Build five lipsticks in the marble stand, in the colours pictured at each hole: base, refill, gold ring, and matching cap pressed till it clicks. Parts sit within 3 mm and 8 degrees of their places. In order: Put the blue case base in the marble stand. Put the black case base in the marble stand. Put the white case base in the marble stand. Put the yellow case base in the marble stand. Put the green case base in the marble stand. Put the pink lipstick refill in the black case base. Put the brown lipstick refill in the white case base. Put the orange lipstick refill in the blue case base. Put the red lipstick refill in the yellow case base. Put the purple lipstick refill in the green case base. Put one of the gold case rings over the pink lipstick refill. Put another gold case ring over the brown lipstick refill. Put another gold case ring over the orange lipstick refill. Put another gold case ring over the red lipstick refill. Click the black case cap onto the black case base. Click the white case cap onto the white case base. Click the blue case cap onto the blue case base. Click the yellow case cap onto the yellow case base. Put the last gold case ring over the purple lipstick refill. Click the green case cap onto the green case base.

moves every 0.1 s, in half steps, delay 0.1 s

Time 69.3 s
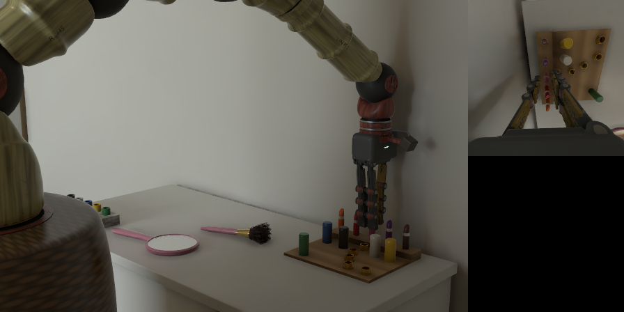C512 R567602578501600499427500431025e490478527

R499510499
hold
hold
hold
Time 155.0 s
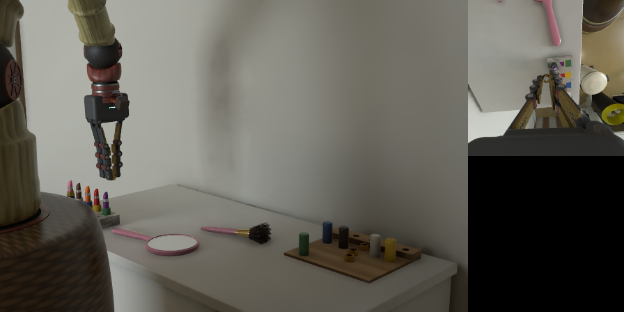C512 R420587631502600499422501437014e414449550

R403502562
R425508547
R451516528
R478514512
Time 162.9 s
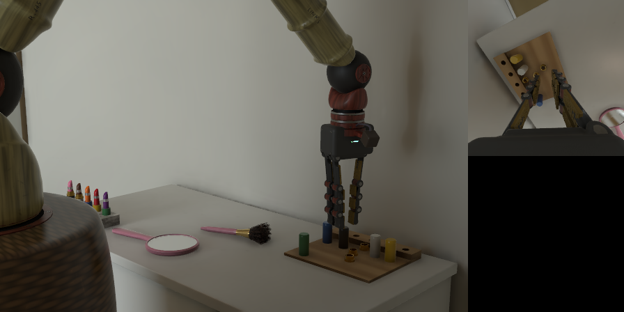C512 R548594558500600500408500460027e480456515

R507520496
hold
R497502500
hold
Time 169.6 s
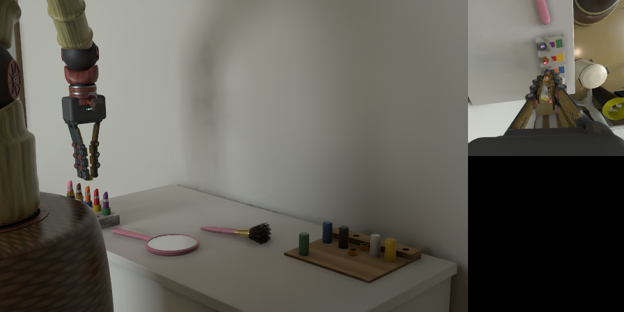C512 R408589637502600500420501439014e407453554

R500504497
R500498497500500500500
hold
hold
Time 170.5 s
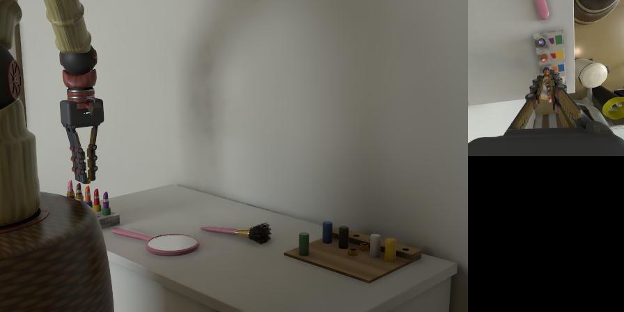C512 R407591637501600500420501439014e406455555

hold
hold
R500500497
R500504497
R501506496
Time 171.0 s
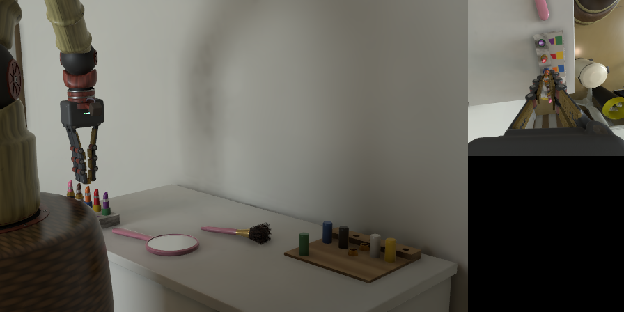C512 R407591637501600500420501439014e406455555

R500506497
R500506497
R500508497
R500508497
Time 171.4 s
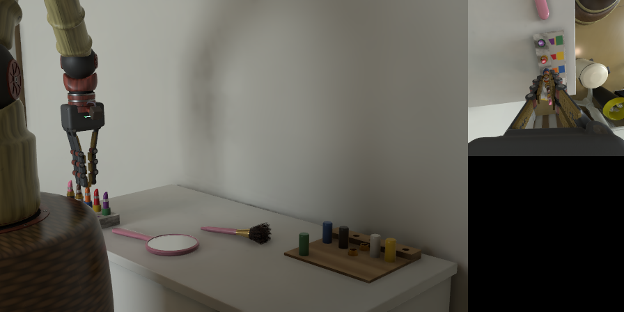C512 R407593637501600500420501439014e406456556

R500508497
R500506497
R500506497
R500506497
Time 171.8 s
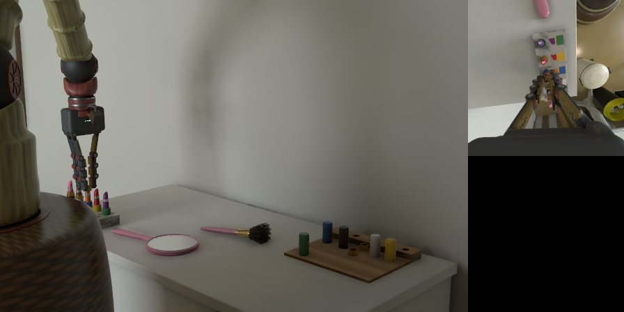C512 R407595637501600500420501439014e406457557

R500506497
R500506497
R500506497
R500506497
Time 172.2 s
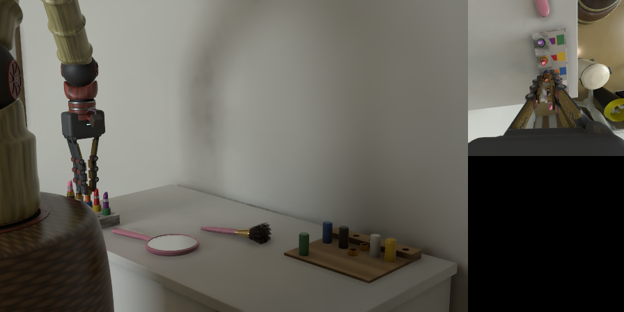C512 R407598637501600500420501439014e406459558

R500506497
R500508497
R500508497
R500506497
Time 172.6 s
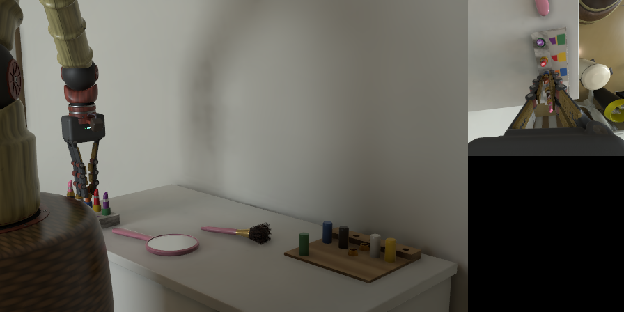C512 R407600637501600500420501439014e406460559

R500506497
hold
hold
hold
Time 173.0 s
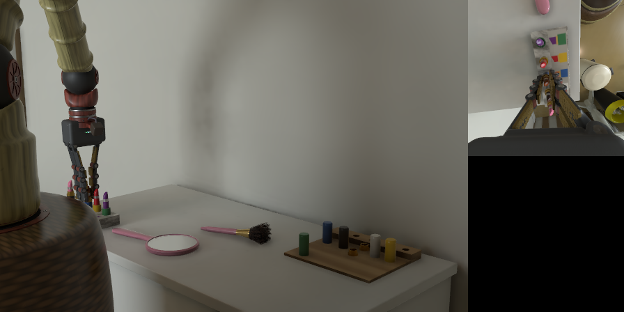C512 R407602637501600500420501439014e406461559

hold
R500496497500500500512
hold
hold
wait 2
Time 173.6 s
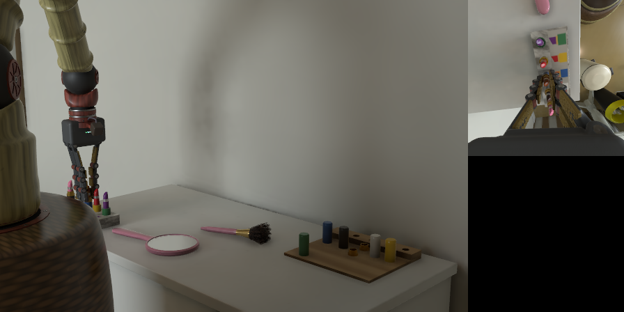C512 R407602637501600500420501439015e406461559

hold
hold
hold
R500490497
R500478497
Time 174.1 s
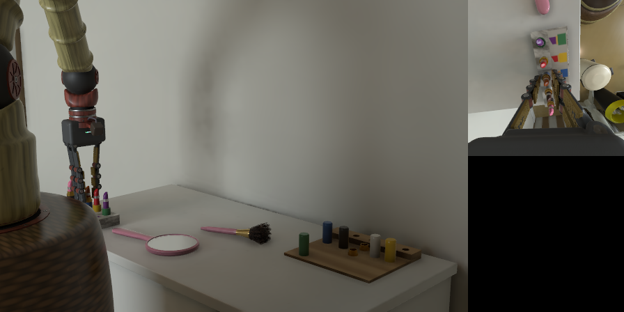C512 R407602637501600500420501439026e406461559

R500456497
R501432496
R511420491
R529428481
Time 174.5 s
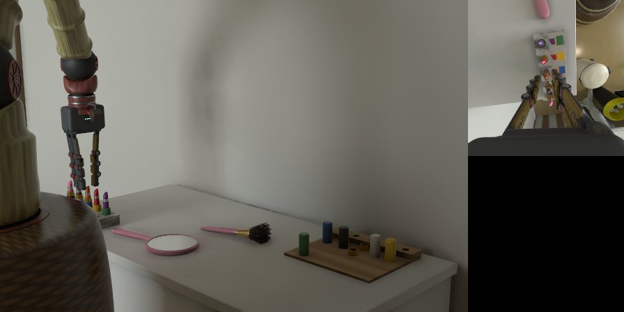C512 R407594637501600500420501439026e406456556

R556448470
R587470455
R609486446500498500500
R619494439
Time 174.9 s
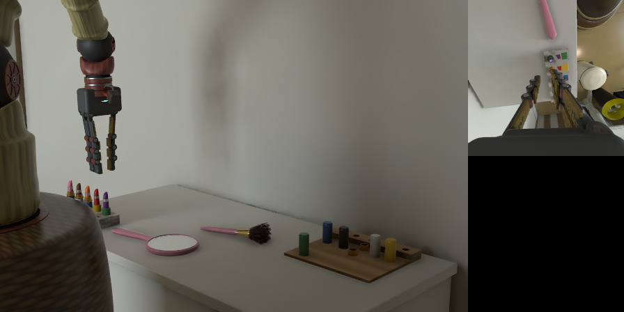C512 R422583630501600500421501439026e412448549

R619498436499498499500
R619498436499498499500
R619496439499496499500
R621496439
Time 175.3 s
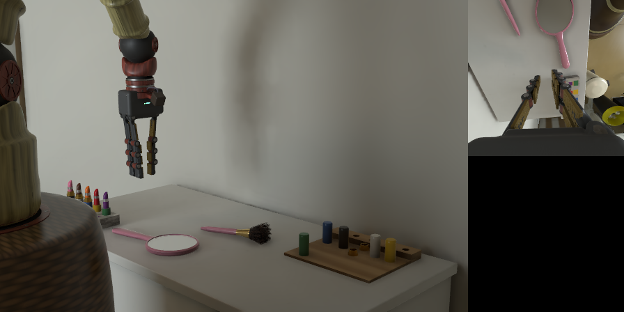C512 R447583617500600500422500438026e424444542

R621498436500498497500
R621498436500498497500
R620496437499496499500
R621496439499496499500
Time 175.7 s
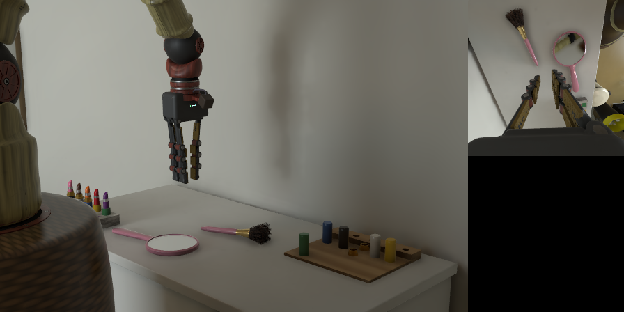C512 R469583606500600500423500436026e437442536

R621498439
R620498437500498497500
R620498437500496497500
R620500437
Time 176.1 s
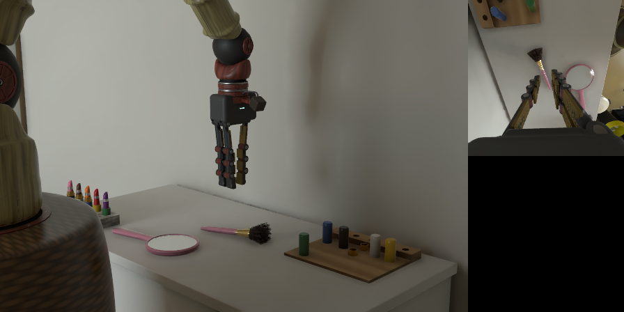C512 R498583592500600500425500434026e449443530

R621504439499498499500
R621506439499496499500
R621510439
R620516437500498497500
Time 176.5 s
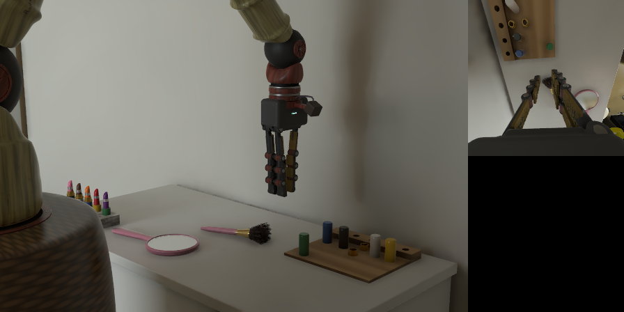C512 R524584579500600500426500432026e463447525

R614524440
R609534446500498497500
R591544454
R561548467
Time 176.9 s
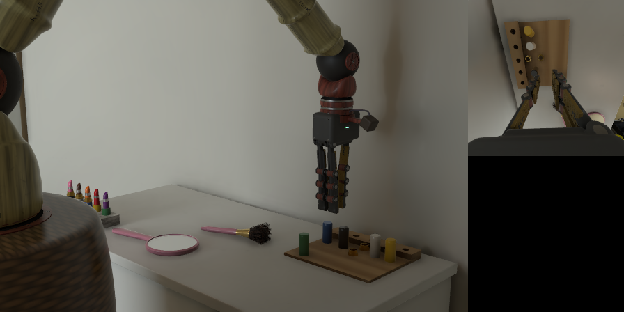C512 R548591568500600500427500432026e477456521

R532542484
R511528494
R501514499
hold
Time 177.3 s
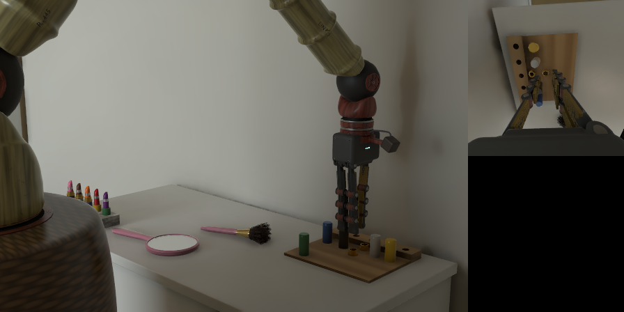C512 R554599564500600500427500432026e484464520

hold
hold
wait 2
R497498500
hold
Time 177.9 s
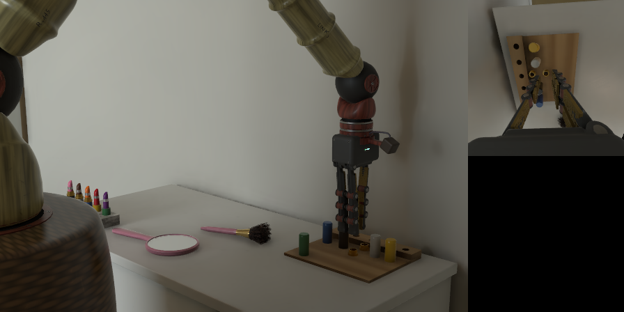C512 R554599564501600500427500432026e484465520

R497498500
hold
hold
R499502499
R499512499
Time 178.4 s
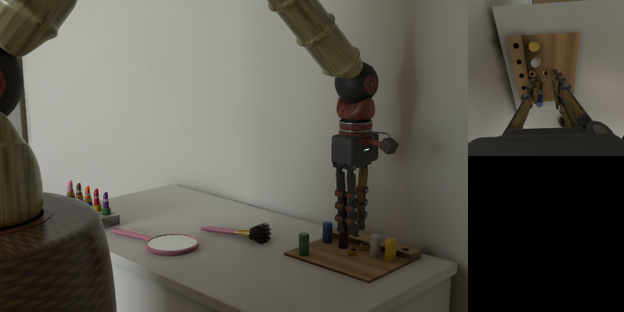C512 R554600565501600500427500432026e484465520

R499526499
R499536499
R499538499
R499532499
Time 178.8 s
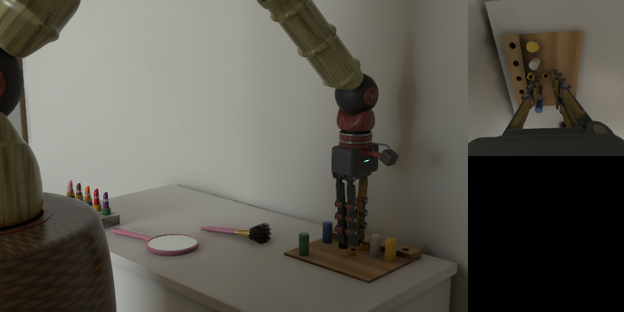C512 R554606565501600499427500432026e485468521

R497522497
R497510497
R499502499
hold
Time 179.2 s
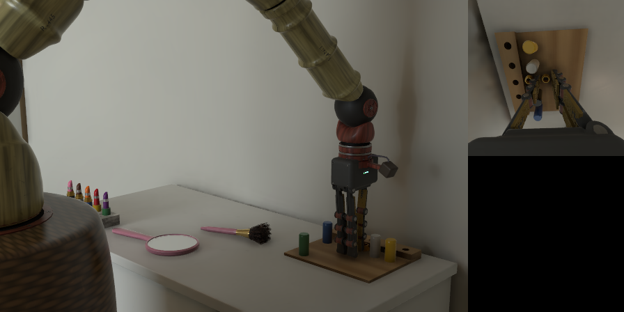C512 R554611565501600500427500432026e487472522

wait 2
R497496500500500500483
hold
R499496499
hold
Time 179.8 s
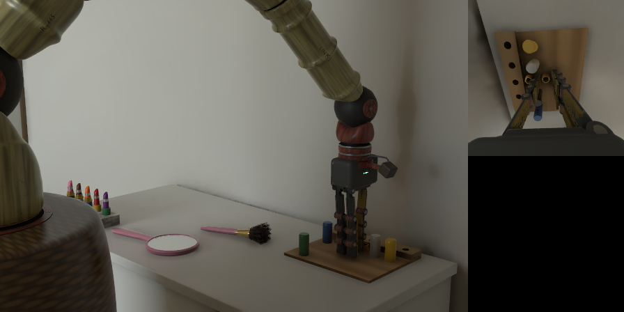C512 R554611565501600500427500432026e487472522

hold
hold
hold
R499496499500500500495
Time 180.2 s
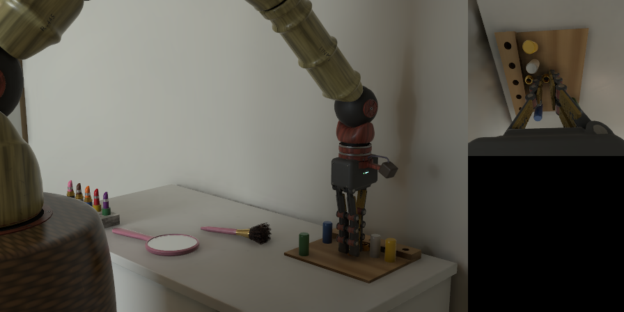C512 R554611565501600500427500432015e487472522

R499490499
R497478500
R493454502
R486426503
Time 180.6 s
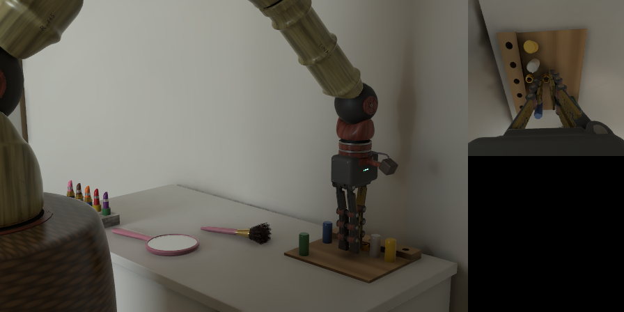C512 R554609565501600500427500432014e486471522

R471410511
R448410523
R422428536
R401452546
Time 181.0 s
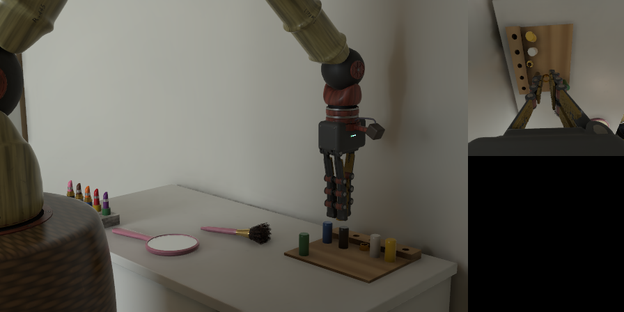C512 R546591568501600500427501432015e479459520

R387476552
R381488555
R378494556
R378498553
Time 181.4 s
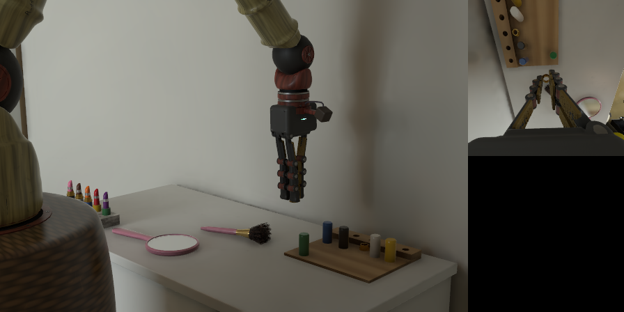C512 R526587578502600499427501432015e465449524

R380498554
R380498554
R380498554
R380496554
